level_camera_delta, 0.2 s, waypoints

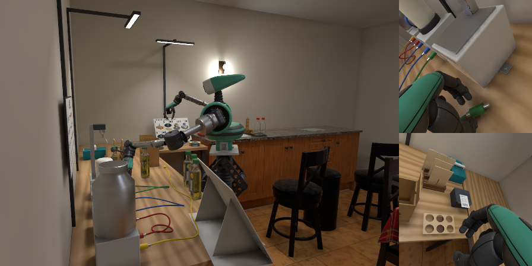R -252 197 2219, 0 100 -1, -99 0 15, 31, tips 15 24 124, 24 70 125, 6 70 125, -10 40 66, -21 39 60. L -448 508 1488, -4 100 -4, -2 4 100, 31, tips 15 -24 124, 24 -70 126, 6 -70 126, -10 -40 66, -21 -39 60. Base. Camera 547, 0 15 99, 100 -1 0

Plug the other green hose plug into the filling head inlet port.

R500499499499500500501t500500500i500500500m500500500r500500500l500500499 L504518496500501502501t500500500r500500500l500500499 B500500500
